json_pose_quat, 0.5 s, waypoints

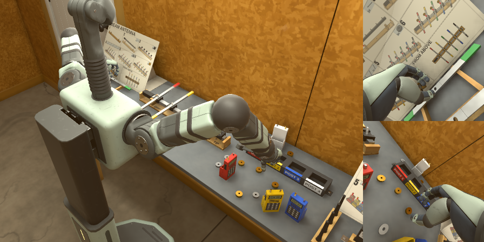R 406 -440 139, 1 0 -100, 100 2 1, 33, tips 13 17 104, 20 62 105, 5 62 105, -8 34 55. L 486 599 58, -1 0 -100, -100 0 1, 20, tips 13 -23 104, 20 -55 105, 5 -56 105, -8 -34 55. Base. Camera -376 -762 1031, 55 53 -65, 68 -73 -2
{"right": {"position": [0.406, -0.440, 0.139], "rotation": [0.002, 0.700, 0.714, 0.002], "gripper": 0.033, "thumb": [0.013, 0.017, 0.104], "index": [0.020, 0.062, 0.105], "middle": [0.005, 0.062, 0.105], "ring": [-0.008, 0.034, 0.055]}, "left": {"position": [0.486, 0.599, 0.058], "rotation": [0.002, 0.707, -0.708, -0.004], "gripper": 0.020, "thumb": [0.013, -0.023, 0.104], "index": [0.020, -0.055, 0.105], "middle": [0.005, -0.056, 0.105], "ring": [-0.008, -0.034, 0.055]}, "base": [0.000, 0.000, 0.000]}

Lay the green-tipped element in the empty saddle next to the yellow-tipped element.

{"right": {"position": [0.407, -0.440, 0.138], "index": [0.020, 0.063, 0.105], "middle": [0.005, 0.063, 0.105], "ring": [-0.008, 0.034, 0.056]}, "left": {"position": [0.487, 0.600, 0.028], "rotation": [0.003, 0.707, -0.708, -0.005], "gripper": 0.021, "index": [0.020, -0.056, 0.106]}}
